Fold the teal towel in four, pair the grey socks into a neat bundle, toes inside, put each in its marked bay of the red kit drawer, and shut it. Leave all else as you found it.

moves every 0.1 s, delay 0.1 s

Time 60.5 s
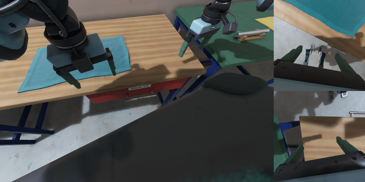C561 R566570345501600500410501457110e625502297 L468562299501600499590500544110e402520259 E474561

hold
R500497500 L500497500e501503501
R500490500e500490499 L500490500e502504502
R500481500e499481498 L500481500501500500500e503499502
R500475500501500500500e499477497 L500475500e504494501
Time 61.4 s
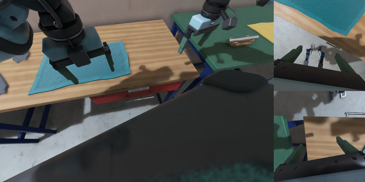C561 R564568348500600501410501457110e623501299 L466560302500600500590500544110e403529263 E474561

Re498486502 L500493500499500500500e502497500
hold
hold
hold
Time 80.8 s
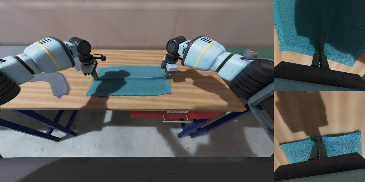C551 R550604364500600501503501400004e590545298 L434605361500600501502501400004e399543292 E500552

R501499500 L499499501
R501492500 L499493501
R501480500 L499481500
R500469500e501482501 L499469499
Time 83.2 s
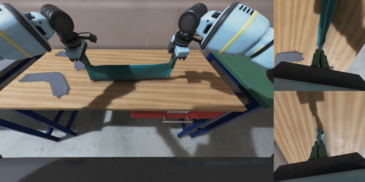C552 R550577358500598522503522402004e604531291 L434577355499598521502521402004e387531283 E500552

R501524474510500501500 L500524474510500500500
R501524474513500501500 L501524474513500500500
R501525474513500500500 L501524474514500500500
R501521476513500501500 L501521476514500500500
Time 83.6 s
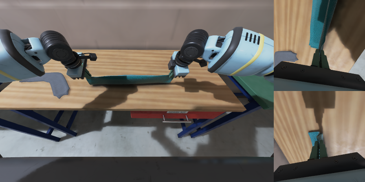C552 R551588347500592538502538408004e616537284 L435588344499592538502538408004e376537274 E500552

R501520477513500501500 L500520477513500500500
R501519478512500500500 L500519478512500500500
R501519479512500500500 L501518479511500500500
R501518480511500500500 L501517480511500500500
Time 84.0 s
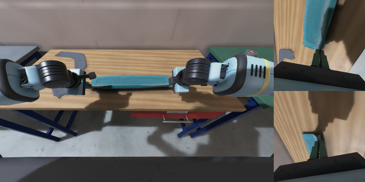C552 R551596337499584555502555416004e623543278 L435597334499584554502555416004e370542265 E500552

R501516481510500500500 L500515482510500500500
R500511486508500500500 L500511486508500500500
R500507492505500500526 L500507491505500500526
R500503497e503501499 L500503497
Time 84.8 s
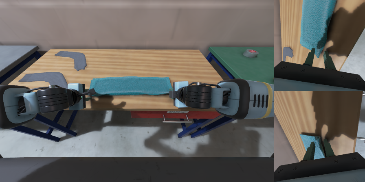C552 R551601330499576565502565424030e625547275 L435601328499577564502564423030e367545261 E500552

R501497491498500500500 L500497491498500500500
R501492488495500500500 L500492487495500500500
R500486486491500500500 L500486486492500500500
R500480491487500499500 L500480491488500500500
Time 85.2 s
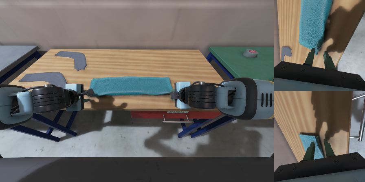C552 R551597325499581559502559419030e626544274 L435598323499581559502559419030e366543259 E500552

R500475497485501499500 L499476497485499500500
R496476502485503500500 L499476501485497499500
R491481505487506502504e486483514 L499478502487494498500
R485488507491511503500 L497483502490490497500
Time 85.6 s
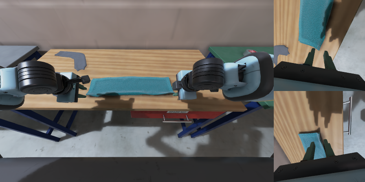C552 R549588325500591541497541409034e622537278 L435588322498591541507541409030e368537263 E500552

R481493507494515503500 L496487502494486497500
R478498507496517503500 L496490502496484497500
R478499508497518503505 L496490502496484497500
R477498509496518503500 L496490502496484497500e502493504
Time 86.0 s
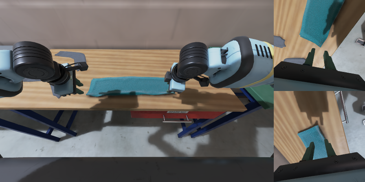C552 R540586329505594533473533410039e611536287 L433582323495594532529532410030e370535266 E500552

R477498509496517503500 L495491501496484496504e503492503
R477498508497517504500 L496491501496484496500
R478498508497518504505 L496491502497484497500
R477499508496518503500 L497491502497484497500
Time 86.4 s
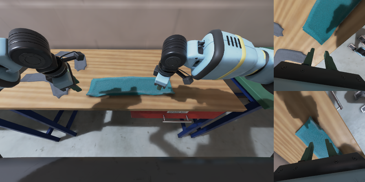C552 R531585332507596526448526418044e600536294 L432579324493596526551526418034e371532268 E500552

R477498508496518503500 L496490501496483497500
R477498508497517504500 L496490501496484497500
R477498508497517504505 L496490501497484496500
R476498508496517504500 L496490501496484496500
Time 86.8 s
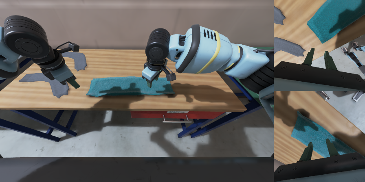C552 R520584336508598519427519434049e588537298 L430574324492598518571518432034e372531269 E500552

R476498508496517503500e474497506 L496491502496484497500
R477498508497518503500 L497490502496484497500
R477498508497518503505 L497490501497484496504
R477498508497517504500 L497490501497484497500e502494501
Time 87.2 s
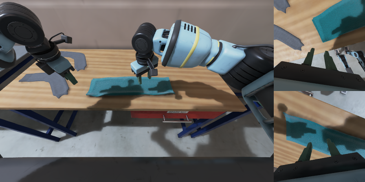C552 R510583339507599511412512455054e576536301 L428570324494599511586511451038e373529270 E500552

R476498508497517504500 L497490502496484497500e503492502
R476497508497517504500 L497490502496484497500
R476498508496517503505 L497491501496484496500
R477498508496517503500 L497491501497485496500
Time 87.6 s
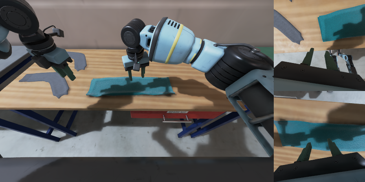C552 R499583343504600503402504482059e563536302 L427565325498600503597503476038e374527271 E500552

R479498507497516503500 L497492501497486497500
R485498505499511503500 L498493501498489498500
R490499503499507502500 L499496501499493499500
R495500502 L500498500
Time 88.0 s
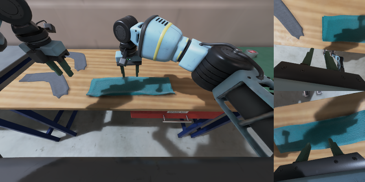C552 R493582345501600500400501497059e555537301 L426563326500600501599500489038e375527271 E500552

R499500501500501500500
R500500500
hold
R500501500
R501504501
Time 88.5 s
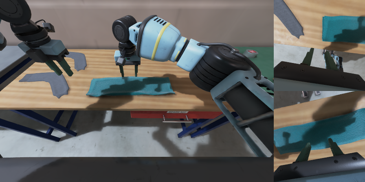C552 R492582345501600500400501498059e554537301 L426562326500600500599500490038e375526271 E500552

R503509501
R505517501
R507524501
R508528501
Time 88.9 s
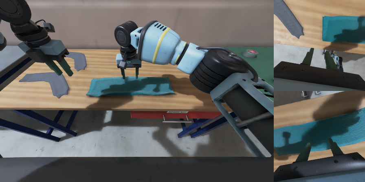C552 R494589346501600500400501497059e556541301 L426562326500600501599500490038e375526271 E500552

R507528502e508512500
R504525501
R503522501
R501519500
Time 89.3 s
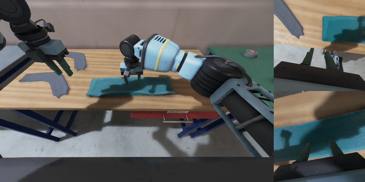C552 R497600346501600500400501497059e559546301 L426562325500600500599500490038e375526271 E500552

R500516500
R500511500
R500508500
R500507500500500500490
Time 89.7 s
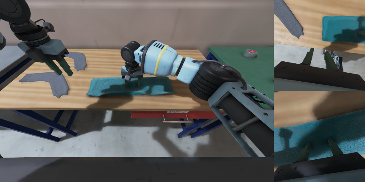C551 R497604347501600500400501498059e558548301 L426562326500600501599500490038e375526271 E500552

R500507500500500500490
R500507500499500500490
R501507500499500500490
R500507500500500500490
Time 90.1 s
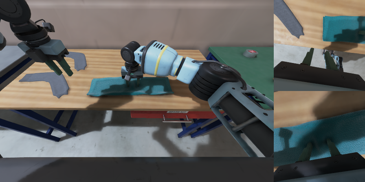C551 R497604346501600500400501497041e558548301 L426562326500600501599500490038e375526271 E500552

R500507500500500500490
R501507500499500500490
R501507500499500500490
R501507500500500500490
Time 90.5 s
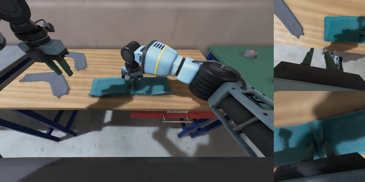C551 R497604347500600500400500497023e558548301 L426562326500600501599500490038e375526271 E500552

R500507500500500500490
R500507500499500500490
R500507500499500500492
R500507500500500500492
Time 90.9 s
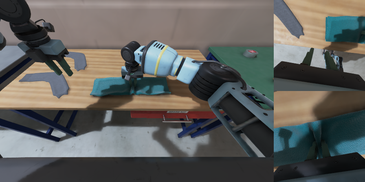C551 R496604347500600500400500497013e558548301 L426562326500600501599500490038e375526271 E500552

R501507500500500500494
R501506500500500500494
R501501500499500499494
R501494500
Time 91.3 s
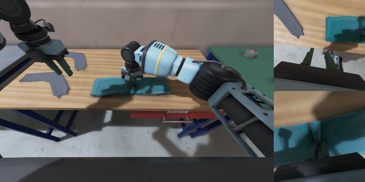C552 R496603346501600500400501497011e558548301 L426562325500600501599500490038e375526271 E500552

R501480500 L500500501
R501466500e502480501
R501458500e501476501
R500457499e500475500
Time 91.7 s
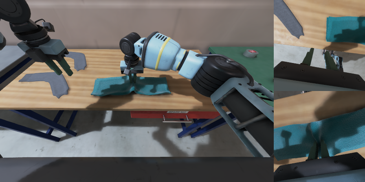C552 R497591346501600500400501497011e559541301 L426562326500600501599500490038e375526271 E500552

R500457499500500500500
R500456500
R502456501502497500500
R504456503503493499500
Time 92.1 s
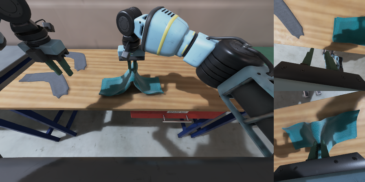C552 R497572346501600501400501496011e558531301 L426562326500600500599500490038e375526271 E500552

R507457504505489499500
R508459505507486499500
R510461507508484499500
R511466507507484498500e508479496
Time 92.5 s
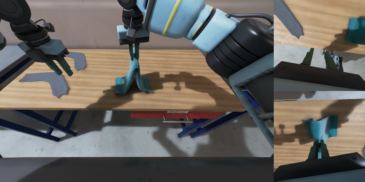C552 R501554349501599510403503476011e560521300 L426562326500600501599500490038e375526271 E500552

R512475508505484497500e507483496
R513485510504483496500e507490497
R514492511503483496500e508494498
R514495511503483496500e509498499
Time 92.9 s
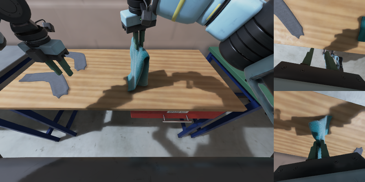C552 R506546352502598517412510453011e563516299 L426562326500600500599500490038e375526271 E500552

R515497511503483496500e509499500
R515498511503483495500
R514497511503482495500
R514496510503482495500
